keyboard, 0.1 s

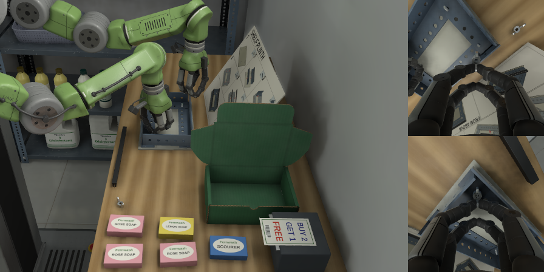R -91 755 1009, 8 99 10, -75 -1 66, 0, tips 19 -3 146, 18 9 146, -18 6 145, -18 -4 146. L 7 697 1139, 0 100 -1, 65 0 76, 0, tips 18 6 146, 18 -7 146, -18 -4 145, -18 5 145. Base. Camera 791, 4 61 79, 100 -6 0

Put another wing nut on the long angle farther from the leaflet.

-
